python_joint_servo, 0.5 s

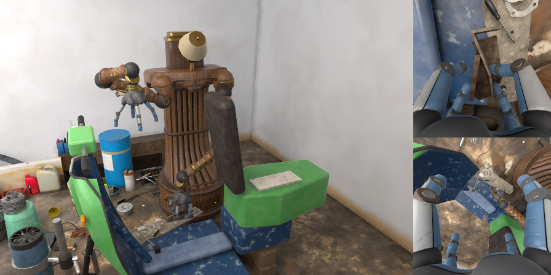R joints 82 114 -71 97 -63 104 113, 559 -519 819, 0 0 -100, 1 100 0, 195, tips 0 -110 179, 109 0 179, 0 109 179, -109 0 179. L joints -14 64 -104 61 -108 61 -48, 551 -286 124, 2 -9 -100, -65 -76 5, 54, tips 0 33 176, 31 -7 176, 8 -41 175, -41 5 175. Torso joints 9. Camera 2182 -770 1390, -85 35 -39, 38 92 0
right.servo_j([1.431, 1.996, -1.243, 1.693, -1.094, 1.814, 1.972])
right.gripper.move(0.195)
right.move_thumb(0.000, -0.110, 0.179)
right.move_index(0.109, 0.000, 0.179)
right.move_middle(0.000, 0.109, 0.179)
right.move_ring(-0.109, 0.000, 0.179)
left.servo_j([-0.247, 1.119, -1.820, 1.070, -1.889, 1.063, -0.833])
left.gripper.move(0.054)
left.move_thumb(0.000, 0.033, 0.176)
left.move_index(0.031, -0.007, 0.176)
left.move_middle(0.008, -0.041, 0.175)
left.move_ring(-0.041, 0.005, 0.175)
torso.move(0.009)

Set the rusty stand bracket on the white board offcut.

right.servo_j([1.432, 1.995, -1.244, 1.694, -1.095, 1.814, 1.972])
left.servo_j([-0.021, 1.250, -1.835, 1.509, -1.912, 1.232, -0.672])
left.gripper.move(0.040)
left.move_thumb(0.002, 0.015, 0.167)
left.move_index(0.003, 0.018, 0.158)
left.move_middle(-0.014, -0.024, 0.168)
left.move_ring(-0.021, -0.017, 0.165)
